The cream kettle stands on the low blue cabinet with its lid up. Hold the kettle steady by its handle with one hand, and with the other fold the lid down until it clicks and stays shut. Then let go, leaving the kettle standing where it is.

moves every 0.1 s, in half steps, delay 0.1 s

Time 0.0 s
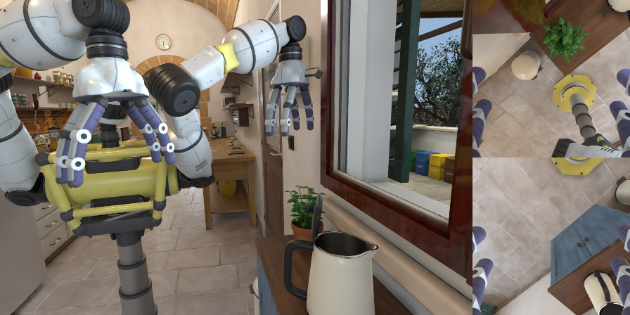C510 R433523401500600500559500581202t529383735i529616735m471616735r471384735e323463435 L553513493500600500441500419202t529617735i529383735m471383735r471617735e458478443

hold
Lt500488505i500507503m500507503r500494503
Lt500441516i500522509m500522509r500478509
Lt500391511i500572516m500572516r500428516
Lt500358484i500587512m500587512r500412512
Lt500379462i500582503m500582503r500422505
Lt500431467i500544498m500544498r500456498
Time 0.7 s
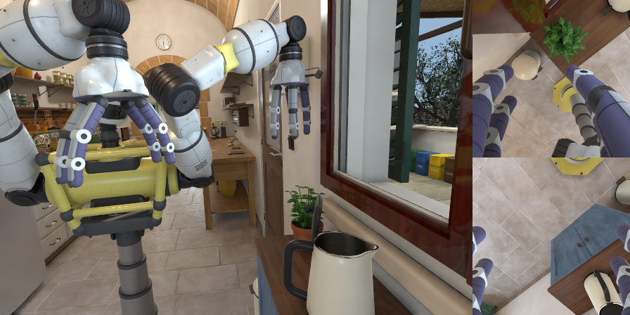C510 R433523401500600500559500581202t529383735i529616735m471616735r471384735e323463435 L553513493500600500442500419044t529510748i529441751m471441751r471559751e458478443

Li500515499m500510499r500488499
Lt498473481i500517499m500499499r500501499
Lt492488491i500535484m500505487r500487486
Lt480513499i500538456m500510460r500490459
Lt477526501i500535430m500501434r500500433
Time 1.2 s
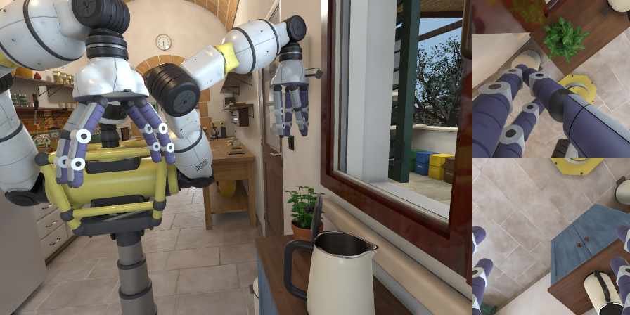C510 R433523401500600500559500581202t529383735i529616735m471616735r471384735e323463435 L553513493500600500442500419000t528468732i529452752m471484746r471516747e458478443

Lt478534503i500525435m500496442r500508441
Lt491522501i500507459m500493462r500503463
Lt494511500i500493485m500495491r500505486
Li500497493m500497495r500504494
Rt500501500i500499500m500499500r500501500 Lt499500501i500500494
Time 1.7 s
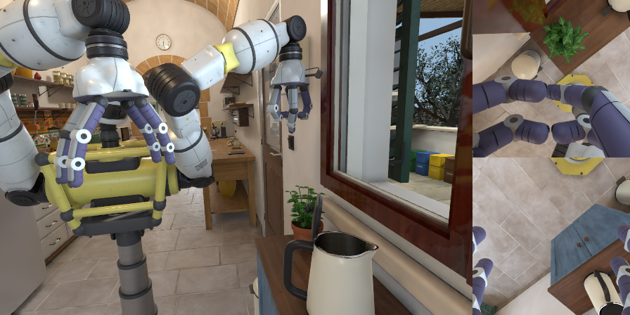C510 R433523401500600500559500581202t529383735i529616735m471616735r471384735e323463435 L553513493500600500441500419000t501501733i529481680m471484676r471514676e458478443

R503506499499498497500t500512500i500488500m500488500r500512500 L495488504501504503500
R510514499497496493500 L489470509499508504500
R518526498498494489500t500510500i500489500m500489500r500511500 L486450517500512507500t500499500
R524534499497492483500t500506499i500490499m500490499r500510499 L483440522498514511500i500501500e499442557
R529542495495490478500t500505500i500489500m500489500r500511500 L484440521497512512500r500499500e483418587
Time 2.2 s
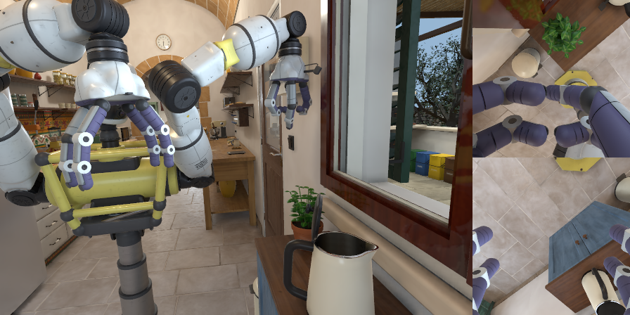C510 R435526401504600499557499582183t529396735i529604735m471604735r471396735e321463434 L551508494497600500437499422000t500501734i529481674m471483674r471518673e458475446

R531542496494490477500t500506500i500489500m500489500r500511500 L485442519496508514500t500499501i500502499e469406609
R532544499495490475500t500507500i500489500m500489500r500511500 L488446514496506509500i500501499e467410615
R535544497495490475500t500508500i500489500m500489500r500511500 L493452507496504507500e466422614
R534548496495488475500t500508500i500489500m500489500r500511500 L491458499495502504500e467436608
R532546495495488475500t500509500i500489500m500489500r500511500 L489462495494502501500e470446600
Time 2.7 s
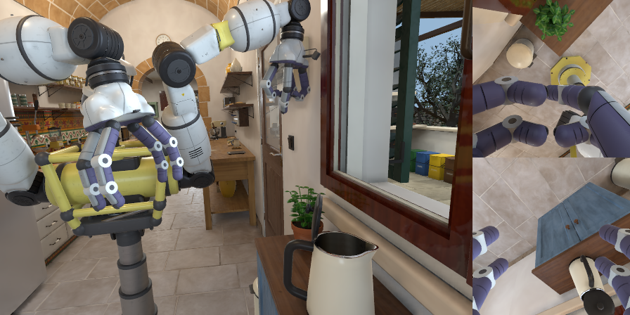C510 R445538400522597495548493587155t529406735i529587735m471587735r471413735e311465428 L547493498486599500433490427000t500500735i529482673m471483674r471518673e452454471

R534546499496488473500t500509500i500488500m500488500r500512500 L487468487494502501500e471456591
R537546495496488473500t500509500i500489500m500489500r500511500 L485474476494504501500e476464584
R537544495495490475500t500509500i500488500m500488500r500512500 L483486460496504502500e481474569
R537544495495490475500t500509500i500488500m500488500r500512500 L483500446497506505500e486480553
R537546498495488475500t500510500i500488500m500488500r500512500 L482518429499512509500e496488531
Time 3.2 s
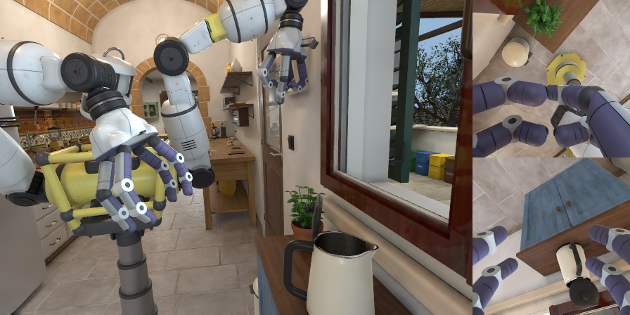C510 R455549398542591494537489592124t529420735i529570735m471570735r471430735e303470420 L543486493484599499431488429000t500500735i529482673m471483674r471518673e447444493

R537546495495488475500t500510500i500488500m500488500r500512500 L482538414500516512500e504498505
R537546495495490475500t500510500i500488500m500488500r500512500 L482548407500522512500e507506486
R538546496495490475500t500511500i500488500m500488500r500512500 L486548409497528508500
R539546499495488475500t500512500i500488500m500488500r500512500 L488542420496534507500e503518456
R540546498495488475500t500512500i500495500m500495500r500505500 L491534430492536504500e502516461
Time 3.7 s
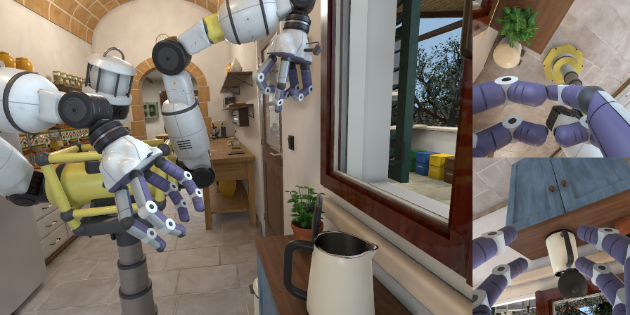C510 R466560398560580495525487596090t529436735i529552735m471552735r471448735e299477412 L538494473476597504421483441000t500500735i529482673m471483674r471518673e447444492

R539544495495488475500t500512500i500495500m500495500r500505500 L496528440492536502500e503508481
R542542499496488473500t500512500 L498522448492538502500e505502496
R540542500495488475500t500506499i500488498m500488498r500512498 L499524454492536502500e509498501
R543546497495490475500t500504500i500499500m500499500r500501500 L500528452491536503500e510502492
R544544498495490475500t500502500 L502530453489534505500e508512474
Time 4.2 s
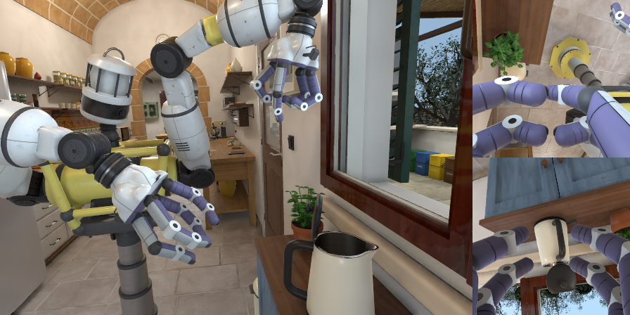C510 R477571398575566499511488599063t529454735i529542735m471542735r471458735e299488403 L537501457475597508407479471000t500500735i529482673m471483674r471518673e449446487

R545540501495490475500 L503530456489534505500e510514471
R546542499495488475500 L502532453489534505500e513506484
R548540500495488475500 L503534456489536505500
R546536499495490478500 L500534457488534504500
R545534501495492478500 L499534458487534501500e497512479
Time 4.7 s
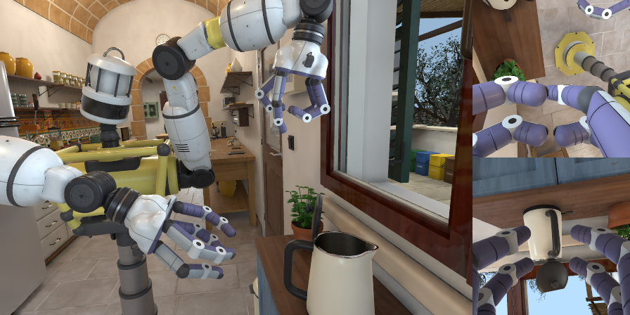C510 R490581398587549505499491600061t529456735i529543735m471543735r471457735e304504394 L537509445473596510404473504000t500500735i529482673m471483674r471518673e452448482

R543530500495492478500 L499534461487534498500e489514473
R539528502496492481500 L499536458487536498500e488508485
R534520499497494483500 L498536460487534498500e489506491
R531514501497494486500 L498536463488532497500e484512480
R528514501499494487500 L498536463486534496500e480514480
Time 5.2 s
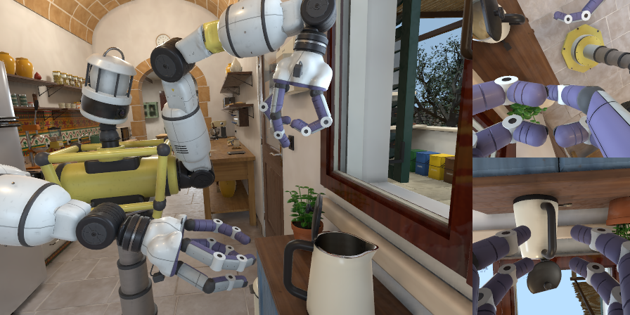C510 R501587399593535511490496599061t529456735i529543735m471543735r471457735e309526386 L537519435476597508411474538000t500500735i529482673m471483674r471518673e451451477

R526514498499496487500 L498538460486534496500e485506490
R523512501499496487500 L499536466488532497500e490500501
R521506502498498489500 L500528471489526495500e489502498
R513510499500498493500 L499522476491520496500e488506492
R510502499499498494500 L498518482492516497500
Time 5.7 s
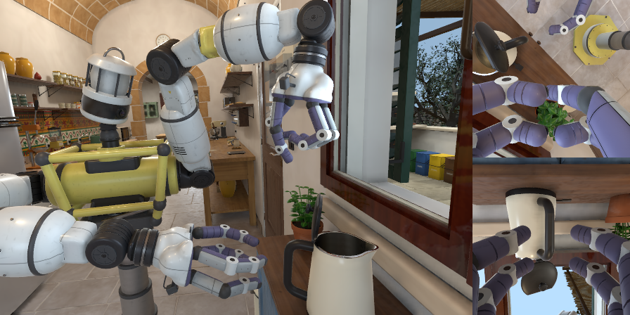C510 R507590400595527515485499599062t529456735i529543735m471543735r471457735e310550381 L537528425480598505425482564000t500500735i529482673m471483674r471518673e449453474

R506504499 L499510490494510498500
R504500501499500497500 L501504496
hold
R500502500 L500500500
hold
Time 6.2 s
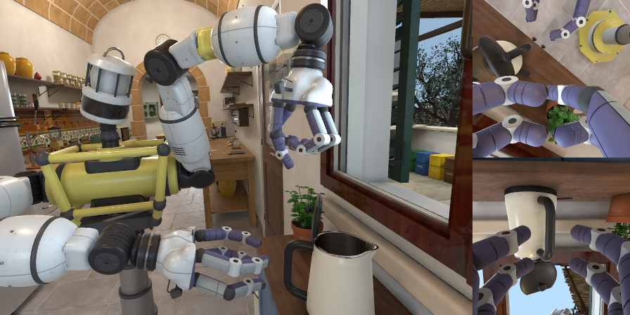C510 R509590399596525515484500599062t529456735i529543735m471543735r471457735e311557381 L537531422481598502431485571000t500500735i529482673m471483674r471518673e448453473

R508502503t500505500i500495500m500495500r500505500 L498502499500502500500
R523506501 L500508493498506499500
R546514504t500505500i500495500m500495500r500505500 L501516484496514499500
R565520507t500505500i500495500m500495500r500505500 L500522478494520498500
R573520510t500505500i500495500m500495500r500505500 L499526476492522497500e495506489
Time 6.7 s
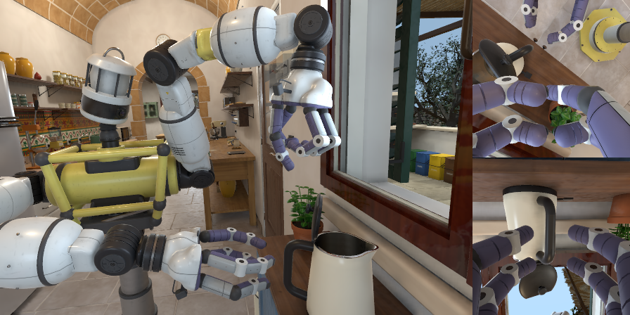C510 R513591400596525516484500599052t529461734i529539735m471539735r471461735e315561382 L537532421482598502434486574000t500500735i529482673m471483674r471518673e447453473

R567518508t500505500i500495500m500495500r500505500 L499528473489522498500e494506491
R553512504t500505500i500495500m500495500r500505500 L499526473489524498500e499502497
R538510504t500505500i500495500m500495500r500505500 L500526474491524496500e502498504
R525504502t500505500i500495500m500495500r500505500 L500526474491524496500
Rt500505500i500495500m500495500r500505500 L499526473489522498500e499502497
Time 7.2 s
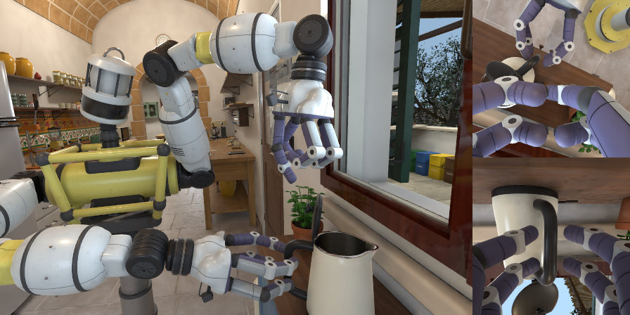C510 R528595402596525516483500599037t529469734i529532735m471532735r471468735e330570387 L537539414484599499451493587000t500500735i529482673m471483674r471518673e447454472

Rt500505500i500495500m500495500r500505500 L500526474489522498500e495506489
Rt500505500i500495500m500495500r500505500 L498526474491522496500e497504493
R500500500t500505500i500495500m500495500r500505500 L498526474491522496500
Rt500505500i500495500m500495500r500505500 L499528473491522496500e501502496
Rt500505500i500495500m500495500r500505500 L502526475491522496500e498506489
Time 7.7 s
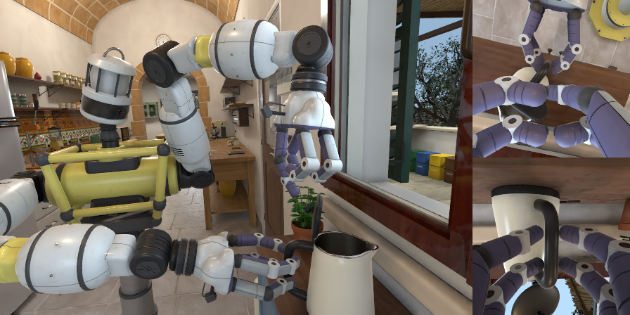C510 R529596402596524515484500599022t529477734i529524735m471524735r471476735e331568387 L536546407485599494471501596000t500500735i529482673m471483674r471518673e448455471

Rt500499500i500499500m500495500r500501500 L500522478492518497500
Rm500499500 L498516484494514498500
Rt500512496i500482493m500485494r500516494 L499510490494510498500
Rt500524490i500467485m500470486r500533485 L500506493496506499500
Rt500532485i500455477m500458477r500544477 L499502497498502499500
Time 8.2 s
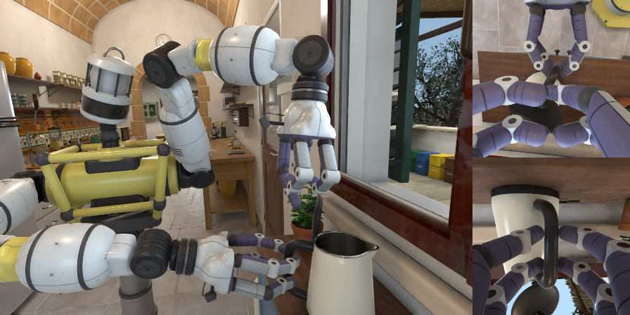C510 R530596402596524515484500599019t529478735i529523735m471519735r471478735e331568387 L537551402485598491486507599000t500500735i529482673m471483674r471518673e448455469

Rm500459478
hold
Rt500529486r500541479
L507500497e501506491
L519498493498500499500e505512482
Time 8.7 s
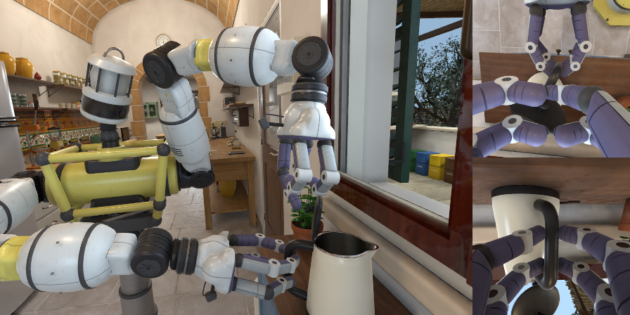C510 R530596402596525515484500599016t529480734i529522734m471518734r471481734e331567387 L537552401486598490487508599000t500500735i529482673m471483674r471518673e448455469

L532498488498498496500e508518474
L542496487499496494500e511520472
L546500485498496492500e514516476
L547502483497496491500e513510484
L544508484497494491500e510508488
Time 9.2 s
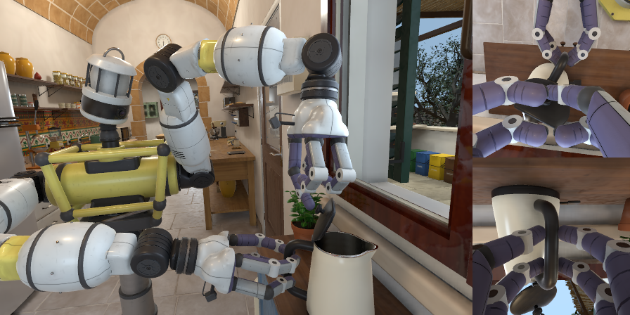C510 R530596402596525515484500599016t529480734i529522734m471518734r471481734e331567387 L545551398489599489485510598000t500500735i529482673m471483674r471518673e451459464

L546512485496494488500e508510488
L543520485496494488500
L539526488496494488500
L535528487496494488500
L528528490495496489500
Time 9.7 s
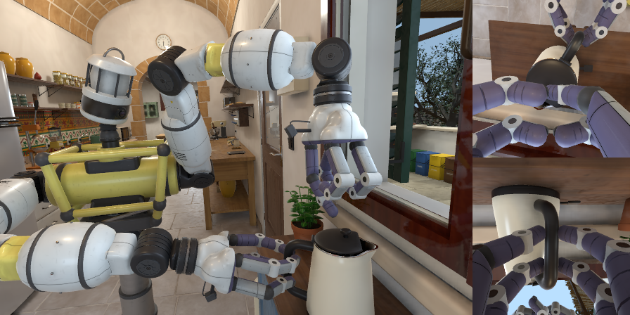C510 R530596402596525515484500599016t529480734i529522734m471518734r471481734e331568387 L557555394498599486482513597000t500500735i529482673m471483674r471518673e454462460

L520526494497496491500
L515524495498496492500
L508518496e492502497
L504514498498498496500
L504514501t500501500
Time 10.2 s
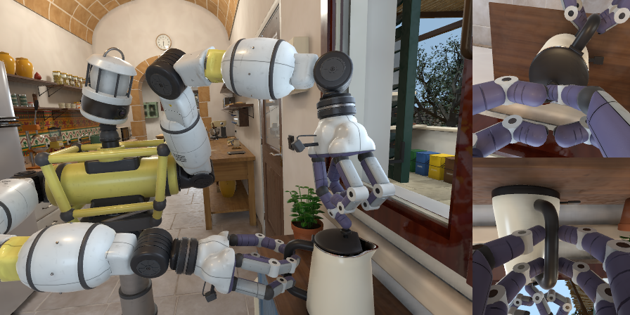C510 R530596402596525515484500599016t529480734i529522734m471518734r471481734e331568387 L563561392504599484480517596000t500499735i529482673m471483674r471518673e454465457

L501518498t500502500
L501520498t500504501
L500518500t500506503
L498516499t500509504
Lt500510505
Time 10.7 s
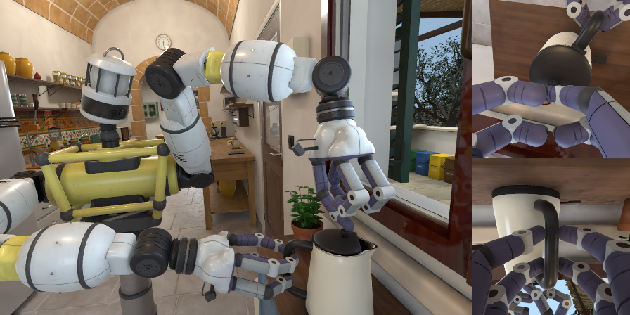C510 R529596403595525516484500599016t530480734i529522734m471518733r471481734e331568387 L563563392505598482479518596000t500494731i529482673m471483674r471518673e453465457

Lt500511505
Lt500512506
R502500497 Lt500513506
Rt500515494i500477491m500479491r500521491 L499504502t500514507
Rt500501500i500499500m500499500r500501500 L499490502t500514507
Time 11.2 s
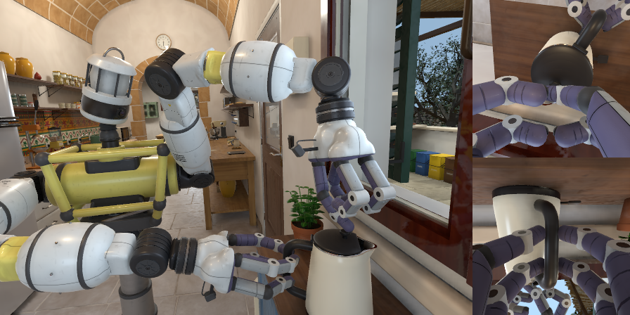C510 R529596403595525516484500599016t530480734i529522734m471518733r471481734e331568387 L563563392506598482479519596000t500496732i529482673m471483674r471518673e453465457

Rt500498500i500502500m500502500r500498500 L498468503t500514506
Rt500496500i500504500m500504500r500496500 L497446505t500512505e501488513
R498500499t500490500i500509500m500511500r500490500 L498430503t500500499e502484518
R487496498t500475500i500523500m500526500r500475500 L498424506t500492497e504484519
R476492496t500473500i500526500m500528500r500473500 L498428506t500491496e505486518
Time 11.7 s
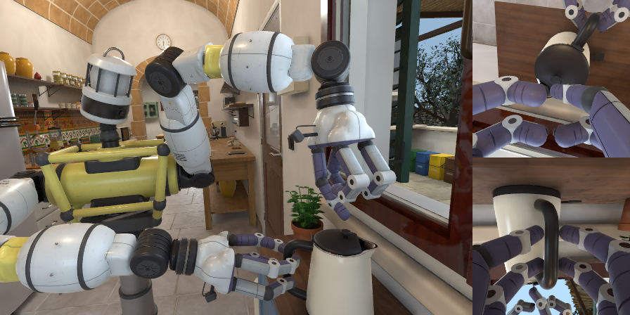C510 R529596402596525515484500599026t530475734i529527735m471523734r471476734e331568387 L563553392506598483479518596002t500510739i529482673m471483674r471518673e453463459

R466488494t500482500i500518500m500520500 L498428506e507486519
R457486493r500491500 L497428508t500497499e508486517
R444482490 L497426508e510486518
R434478490 L497426508e510486518
R423476490 L497426508e512488518
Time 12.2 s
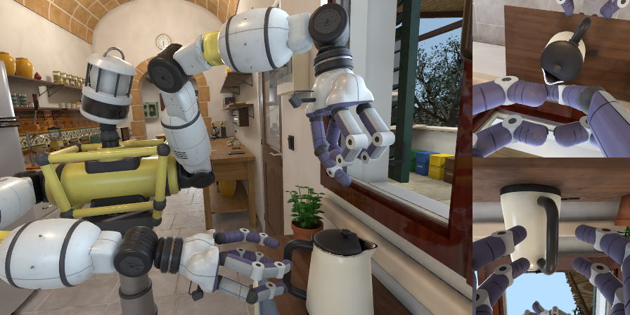C510 R520592400596524514485500599075t530449735i529550735m471550734r471450735e322560384 L562534394506598483479518596000t500500735i529482673m471483674r471518673e454459463

R418472489 L497432508e512488515
R416474490 L497444508e511490512
R428474493 L498458506e507496507
R442482493 L499468504e506502499
R465488499 L499480502e502506494
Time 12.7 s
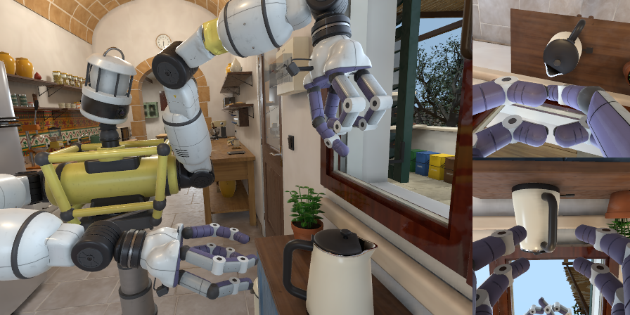C510 R499586397596524514486501599075t530449735i529550735m471550734r471450735e302550380 L562517396506598483479518596000t500500735i529482673m471483674r471518673e456457467

R486494500 Le501504496
hold
hold
hold
hold
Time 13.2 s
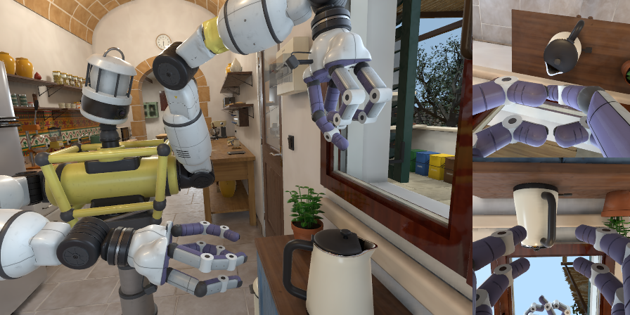C510 R495584396596525515484500599075t530449735i529550735m471550734r471450735e297553379 L562515397505598483479518596000t500500735i529482673m471483674r471518673e456457466

hold
hold
hold
hold
hold
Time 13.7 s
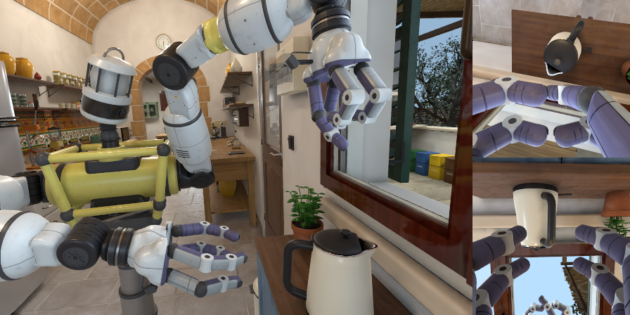C510 R495584397596524515484500599075t530449735i529550735m471550734r471450735e297554379 L561515397505598483479518596000t500500735i529482673m471483674r471518673e456457466

hold
hold
hold
hold
hold
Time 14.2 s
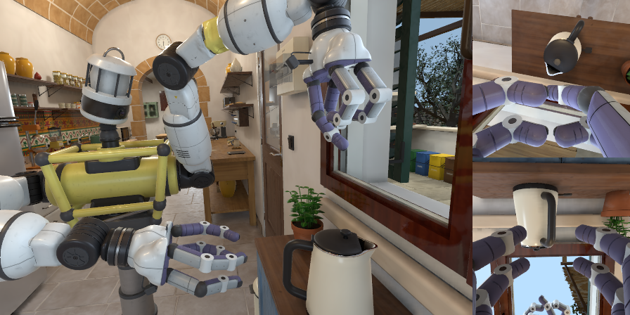C510 R495584396596524515484500599075t530449735i529550735m471550734r471450735e297554379 L562515397505598483479518596000t500500735i529482673m471483674r471518673e456457466

done
